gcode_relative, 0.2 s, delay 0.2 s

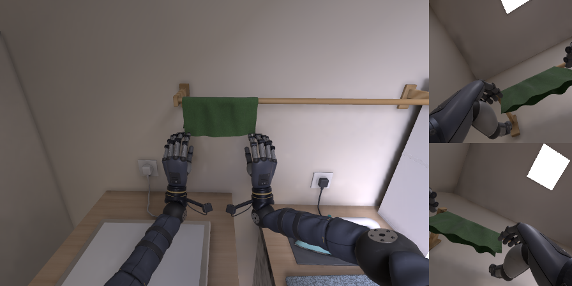R 733 -112 1139, 85 17 50, -49 -10 86, 54, tips 15 12 125, 21 81 125, 4 81 125, -13 82 122, -28 84 109. L 738 83 1141, 84 -19 51, 49 -11 -86, 55, tips 15 -12 124, 21 -82 125, 4 -82 125, -13 -82 122, -27 -84 109. Base. Head 0 24. Camera 144 1 1405, 91 0 -41, 0 -100 0

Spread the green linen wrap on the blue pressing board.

T1 G91 G1 X1.1 Y0.7 Z1.3 A0.0 B0.0 C0.0 S54.6
T2 G91 G1 X0.7 Y0.0 Z1.2 A0.0 B0.0 C0.0 S55.6
